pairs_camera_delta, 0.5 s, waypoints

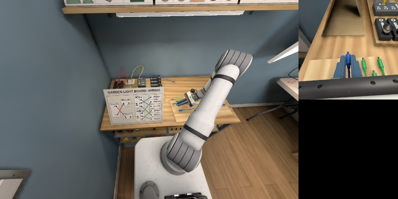R 249 37 840, -82 42 39, -15 -81 56, 11. Base. Camera 772, 0 -59 -80

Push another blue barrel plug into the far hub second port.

position x=+57 y=-102 z=-127 rotation rx=+29.0 ry=+7.4 rz=-14.1 grip=-11 | base forward=+0 left=+0 turn_left=+0.0
